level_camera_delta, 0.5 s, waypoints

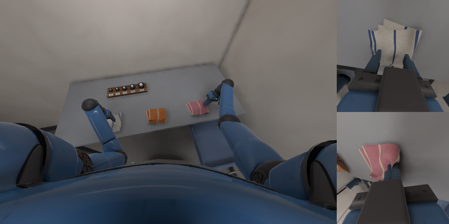R 296 753 501, -41 91 -9, 89 42 19, 3. L -424 724 342, -4 100 7, 98 3 20, 63. Base. Camera 1586, 0 87 50, 100 0 0

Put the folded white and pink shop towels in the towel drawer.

R500467500503500485560 L500500500500500500499 B500500500
